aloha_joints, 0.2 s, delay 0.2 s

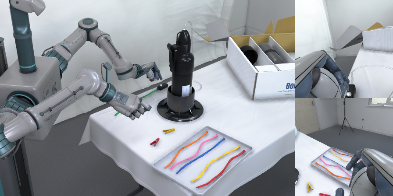R joints 152 70 57 130 69 69 -102, 492 -126 204, 22 58 -79, 94 -35 0, 23, tips 17 19 106, 17 78 106, 6 37 87, -9 32 79, -18 32 70. L joints 136 74 38 133 -13 123 -79, 515 371 58, 60 22 -77, -12 -92 -36, 0, tips 21 -45 80, 18 -49 119, 6 -37 87, -8 -32 78, -20 -33 72. Torso joints 568. Camera 694 -1348 1007, -12 85 -52, 99 14 1
[2.374, 1.289, 0.655, 2.322, -0.221, 2.147, -1.374, 0.00, 0.021, -0.045, 0.080, 0.018, -0.049, 0.119, 0.006, -0.037, 0.087, -0.008, -0.032, 0.078, -0.020, -0.033, 0.072, 2.650, 1.223, 0.999, 2.261, 1.203, 1.207, -1.780, 0.25, 0.017, 0.019, 0.106, 0.017, 0.078, 0.106, 0.006, 0.037, 0.087, -0.009, 0.032, 0.079, -0.018, 0.032, 0.070, 0.568]

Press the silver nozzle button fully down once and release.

[2.353, 1.278, 0.646, 2.320, -0.229, 2.139, -1.343, 0.00, 0.021, -0.045, 0.080, 0.018, -0.050, 0.119, 0.006, -0.037, 0.087, -0.008, -0.031, 0.078, -0.020, -0.032, 0.071, 2.649, 1.223, 0.999, 2.260, 1.203, 1.206, -1.780, 0.25, 0.016, 0.018, 0.106, 0.017, 0.078, 0.105, 0.006, 0.037, 0.087, -0.009, 0.031, 0.078, -0.018, 0.033, 0.071, 0.568]
